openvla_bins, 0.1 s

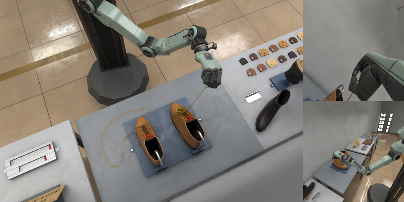R 266 -58 1016, -2 94 34, 32 33 -89, 0, tips 22 48 128, 25 64 130, 8 54 75, -14 51 68. Camera 1236, -2 -39 -92

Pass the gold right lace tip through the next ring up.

133 120 112 127 129 129 1 128 128 128 128 128 128 128 128 128 128 128 128
